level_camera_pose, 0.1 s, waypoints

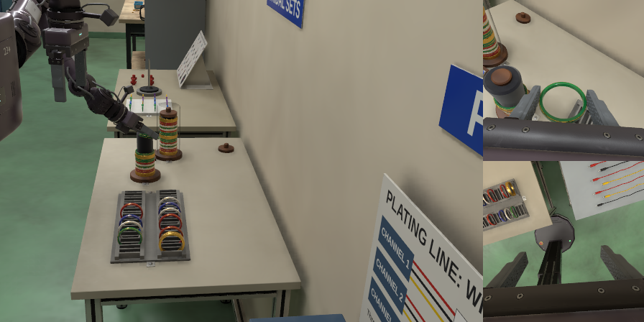R -324 310 1074, 0 100 0, -6 0 -100, 110. L -279 659 1765, 68 63 37, 58 -16 -80, 68. Base. Camera 858, 2 39 92, 100 -5 0
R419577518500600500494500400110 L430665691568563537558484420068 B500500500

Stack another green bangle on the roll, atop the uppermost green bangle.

L426664705578550538547493412060
